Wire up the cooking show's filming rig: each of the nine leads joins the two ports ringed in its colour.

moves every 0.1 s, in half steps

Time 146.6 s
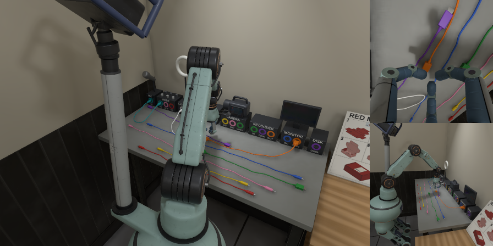C533 R529683504497600502435499424017t500482629i514508628m487508628e518567436

R502510504498528499500m492504505
R502510501500528500500
R502508501500528500500
R503508502500528500500
R503510502499528502500
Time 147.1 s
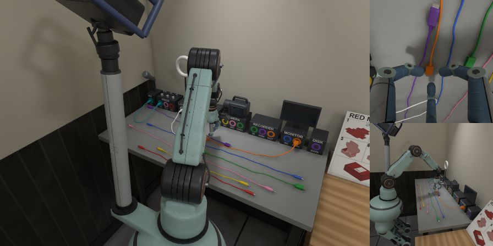C533 R529685505498600502417499445033t500475633i521513633m479512632e518569437

R503510502499528502500
R500510503500528500500
R500510503500528500500
R502510501500528500500
R503508502500528500500
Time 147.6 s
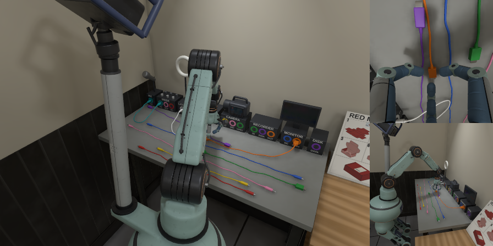C533 R530688506497600503405498469033t500475633i522513633m479512632e519570439

R502508501500528500500
R502510501500528500500
R502510501499528502500
R503510502499528502500
R503510502500528500500
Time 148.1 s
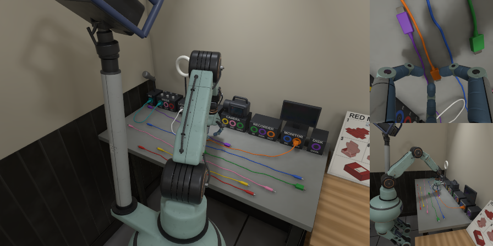C533 R531691506497600503400497496033t500475633i522513633m479512632e519572440

R500510503500528500500
R500516503500524500500
R502522501500520500500
R502524501
R500526500500504500500
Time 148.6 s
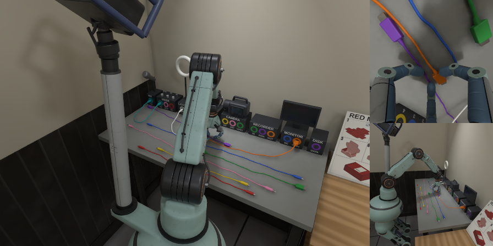C533 R531696507498600503401497515033t500475633i522513633m479512632e520575442

R500522500
R500516500
R500512500
R498514499
hold
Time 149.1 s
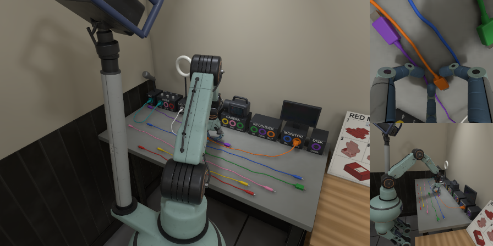C533 R531699507499600504401498516032t500477630i522513633m479512632e520576443

Rt500498503
hold
Rt500498504
Ri496497500m504498500
Rt500498503
Rt500498502i495497500m504498500
Ri495498500m504498500
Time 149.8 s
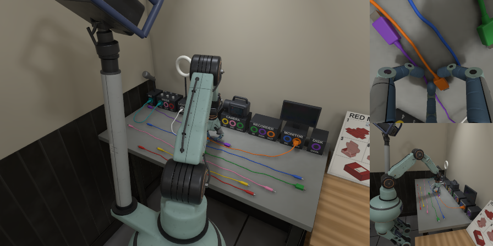C533 R531699507499600504401498516027t500476630i518510633m482510632e520576443

Ri495498500m504498500
Ri495498500m504498500
Ri498499500m501500500
Rt500505500i491495494m509495494
Rt500512496i483490487m517490487
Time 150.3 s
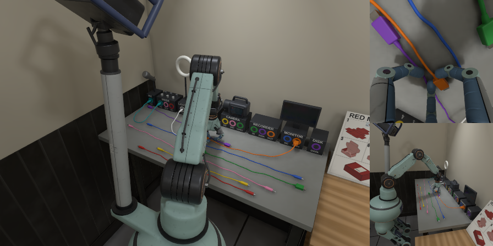C533 R531699507499600503401498516022t500476630i514508633m485508633e520576443

Rt500517492i478488480m523487480
Ri479490482m523490481
Rt500510496i479492484m522493484
Rt500508498i481490486m516496489
Rm517496489
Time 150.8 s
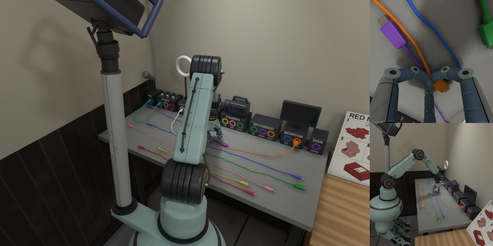C533 R531700507498600503401498516003t500488626i508504629m493498627e520577444

Rt500510497i480489485m518496488
R499498502t500510496i479489483m519495486
R500492500t500511495
R498480499t500510495i480489483m518496486
R498466499i480489484m518496487
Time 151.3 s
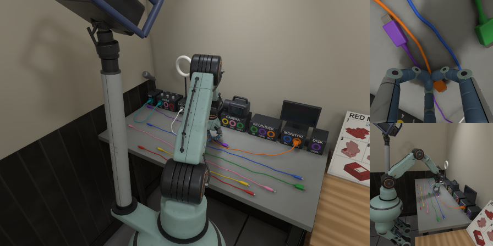C533 R531697507498600503401497516001t500489629i507505632m493498629e520575443

R500448500t500507497i484490488m515498491
R500436500t500503499i488493492m511500495
R499432502i489493492m510500495
R499438502t500501500i492495495m507502498
R500456500i491495494
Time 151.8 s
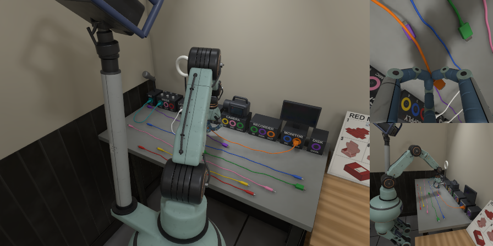C533 R531681507498600503401498516002t500489630i508505634m493498631e518568436

R500470500t500502499i490494493m508501496
R500482500t500503498i489494492m509501495
R502490501t500504498i488493492m510500495
Ri487493491m510500494
Rt500505497i487492490m511499493
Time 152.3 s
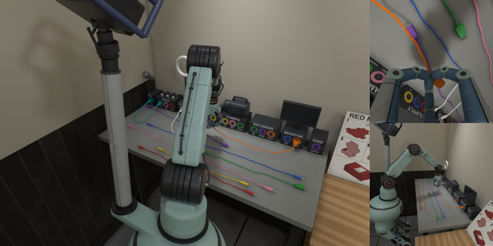C533 R531676507498600503401498516002t500489631i508504635m493498632e518566434

Rt500506497i486492489m512499493
Rt500506496i485491488m513499492
hold
Rt500506496
hold
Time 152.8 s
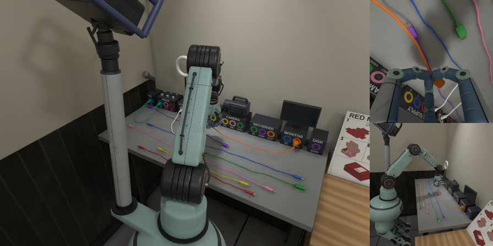C533 R531676507498600503401498516002t500489631i508504635m493498632e518566434

hold
hold
hold
hold
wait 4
R504500498500502500500
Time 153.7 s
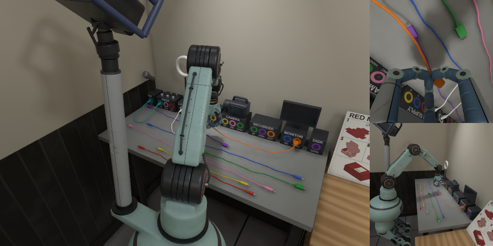C533 R531677506498600503401498516002t500489631i508504635m493498632e518566434

R509500494502508501500
R520500490503516502500
R531500485504522505500
R540500479505528506500
R546500477506532505500m513498492
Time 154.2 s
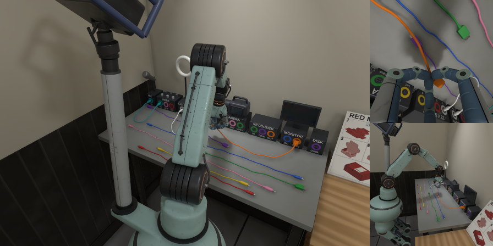C533 R539677503495600508407493535002t500489631i508504635m493498632e521564431

R548500475505534506500
R548500475507536507500
R549500476507534507500
R549500476506534509500
R548502475505536511500
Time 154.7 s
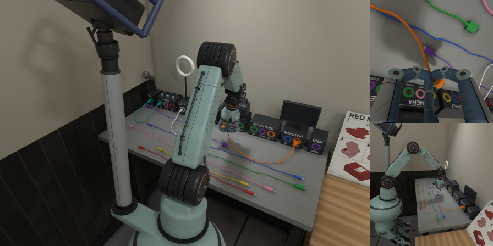C533 R552677496491598516424483563002t500489631i508504635m493498632e527562426

R550502475505536511500
R550502475505534511500
R548500475505534511500
R548500475505534511500
R548500475505534511500
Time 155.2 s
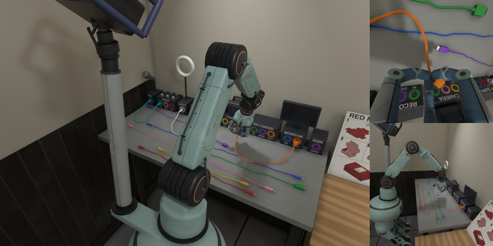C533 R565677490487596524451473583002t500489631i508504635m493498632e533561421

R549502476503534512500
R548502475502534514500
R548502475502534514500
R549500476502532514500
R549500476504532515500
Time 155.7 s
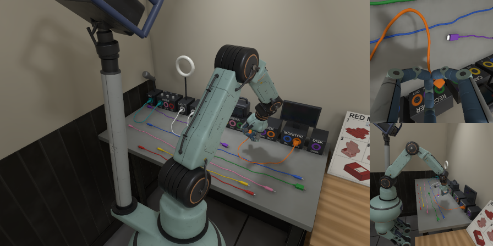C533 R578677484483593531483466592002t500489631i508504635m493498632e541563418

R550502475504534515500
R549502473501534516500
R546504477501532516500
R546512484502528514500
R544524490502524514500
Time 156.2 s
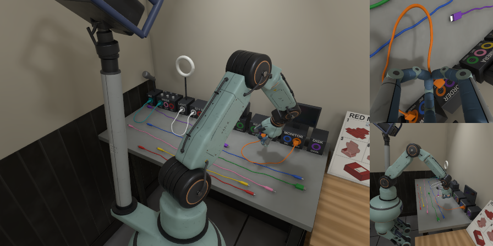C533 R591679478480590539515464592002t500489631i508504635m493498632e549566415

R533536502501516508500
R522546511
R511540513500502500500
R506528512
R503516507
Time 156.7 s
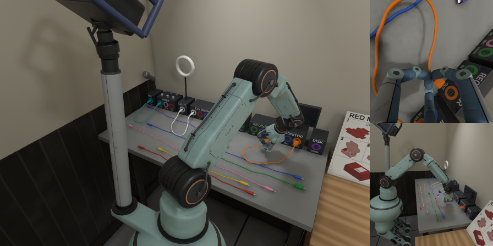C533 R596689481479589540522465591002t500489631i508504635m493498632e556574419

R502508504
R502502501
hold
hold
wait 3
R504498508
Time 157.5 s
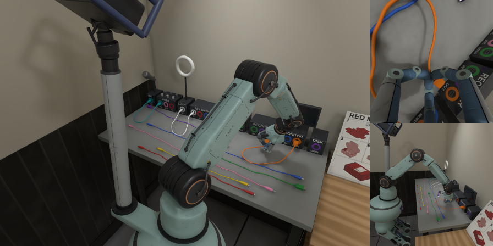C533 R596689481479589540521464591002t500489631i508504635m493498632e556575419

R510498517500498503500
R517500524
R521500530500500503500
R522498531503500502500
R519498528503498502500
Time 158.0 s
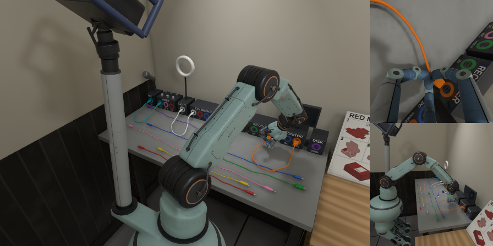C533 R601689488477588541521464591002t500489631i508504635m493498632e559581422

R515498521
R508498513
R506500509
R505502506
R504502505
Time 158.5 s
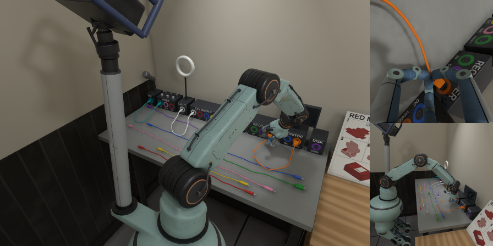C533 R603689491476588541521464591002t500489631i508504635m493498632e561584423

R502502504
R502500504
R504500505
R504500505t500508495i483491486m514498490
R504500505t500509494i481490484m516497488
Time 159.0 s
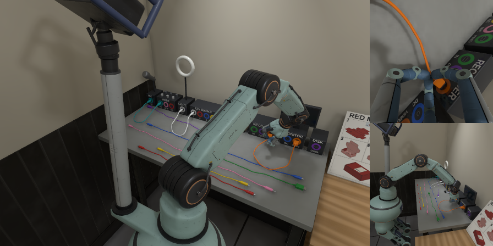C533 R604689492476588541521464591002t500489631i508504635m493497632e561585424

Rt500511492i479489481m518496485
Rt500513491i477488478m520495483
Rt500514489i476487475m522494480
Rt500516488i474486473m524493478
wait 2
R504500505504502498500
R504500508505502496500
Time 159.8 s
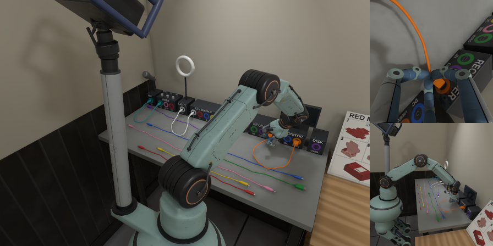C533 R604689492477588542521462590001t500489631i507504635m493497632e561585424

R506498509506500495500
R507498510508500496500
R507500510508500496500
R508498513i474486472
R511498515505502496500
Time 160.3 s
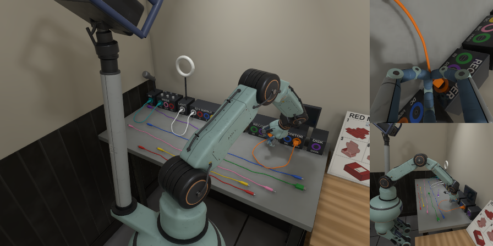C533 R604689493479586546519457588002t500489631i507503635m493496632e561584423

R511498515
R513498517504500495500
R509500514502500497500
R509498514504502498500
hold
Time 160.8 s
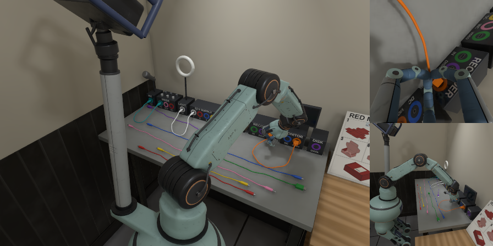C533 R604689494481585549519454587002t500488632i507502635m493495632e561584423

R509498514
R509498514501500498500
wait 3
R509498511
R507498507
R505498504501500498500
R500498500
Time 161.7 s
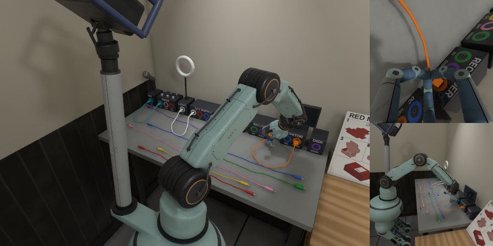C533 R604689494481585549518454587002t500489632i507502635m493496632e561583423

R500498497
R500498497m525494477
R500498497t500517487
hold
hold
Ri474485471
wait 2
Rt500515489i476487475m521492480
Rt500506494i488494486m510498490
Rt500496499i503502495m495506498
Rt500492501i509506497m489509500
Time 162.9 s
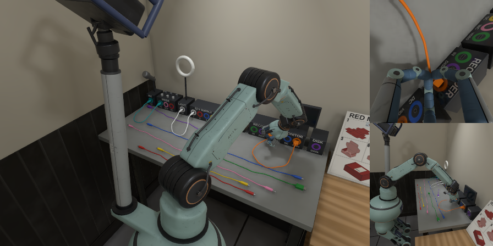C533 R604689494481585549518454587002t500490631i508504634m492498631e560583422

Rt500491502i510506498m490509501
Rt500493502i508505500m493508502
Rt500498500i503502500m495507502
Rm497507502
R497496500t500501500
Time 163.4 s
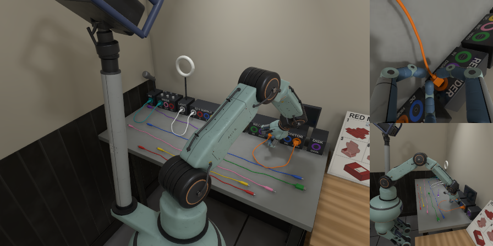C533 R604688493482585550519453587022t500481632i517510632m483505631e560582422

R495486496i499499501m499507503
R491472489
R485460479m502507502
R480452466497502500500m502500500
R478446452493508503500m502497499
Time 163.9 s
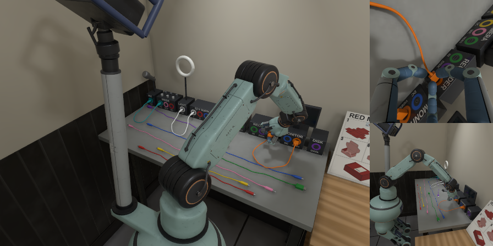C533 R601680488482585549519454587023t500482633i516509633m482513634e556574418

R483458451489516505500
R496478458484524508500
R506494467481530509500
R511500471481532509500
R510500473483532507500
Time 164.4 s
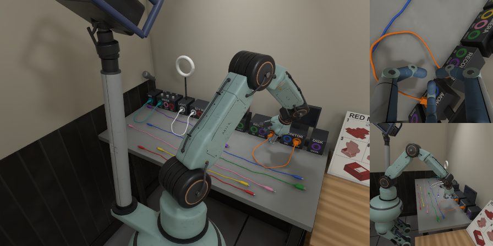C533 R601674477487590541542468585021t500482633i516509633m484510633e551566413

R510500473481532506500
R508500471482532504500
R508500471482532504500
R509500470483532503500
R511500471483534503500
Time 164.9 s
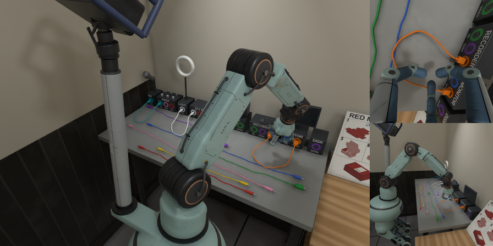C533 R604674469494596529568483572021t500482633i516509633m484510633e549564412

R510500473484534501500
R510500473486534499500
R508500471486534499500
R508500471486536499500
R508502471487536498500
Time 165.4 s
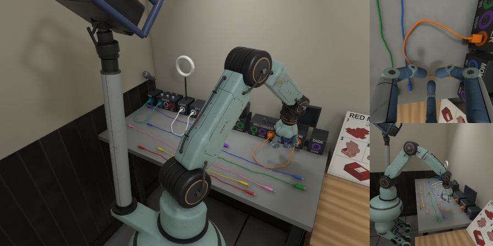C533 R606675461501599516588491547021t500482633i516509633m484510633e547563411

R510502473487534498500
R509500470487534498500
R509500470486534495500
R508500471487536493500
R509500474489536492500
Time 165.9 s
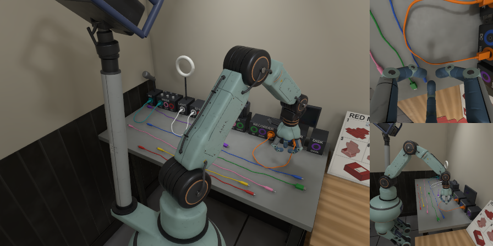C533 R609675452508600503598492517021t500482633i516509633m484510633e546562411

R512504467489534492500
R513508458490534493500
R517516448492528494500
R519524442495516496500
R517524448498508496500
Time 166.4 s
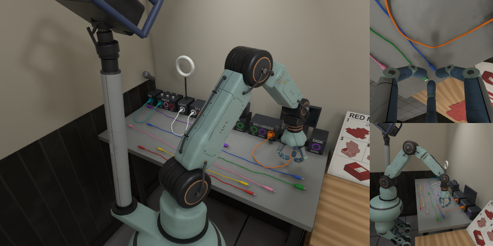C533 R614678440513599493599486492021t500482633i516509633m484510633e548562409

R511518464
R507510480
R504506488
R502504494
hold
